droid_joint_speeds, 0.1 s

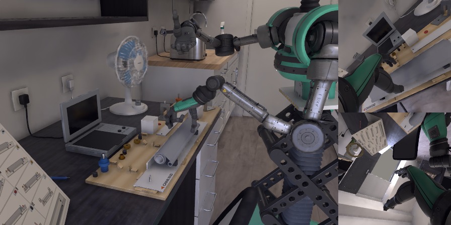R joints 76 27 -64 98 -65 32 -31, 502 158 458, 16 85 50, -5 51 -86, 96, tips 15 -12 123, 21 106 124, 4 106 125, -13 107 122, -28 104 102. L joints 9 14 -18 120 8 -77 10, 478 119 102, 10 -1 -100, -97 24 -10, 72, tips 15 -3 125, 24 -90 125, 6 -90 126, -10 -41 66, -22 -39 59. Torso joints 268. Base. Camera 423 1130 511, 10 -94 -33, -99 -10 0

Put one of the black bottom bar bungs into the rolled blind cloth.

[-0.11, 0.40, 0.07, 0.43, 1.24, -0.95, 0.94, 0.00, 0.000, 0.000, 0.000, 0.000, 0.000, 0.000, 0.000, 0.000, 0.000, 0.000, 0.000, 0.000, 0.000, 0.000, 0.000, 0.02, 0.00, 0.00, 0.03, 0.00, -0.04, 0.00, 0.25, 0.000, 0.000, 0.000, 0.000, 0.000, 0.000, 0.000, 0.000, 0.000, 0.000, 0.000, 0.000, 0.000, 0.000, 0.000, -0.011, 0.000, 0.000, 0.00]
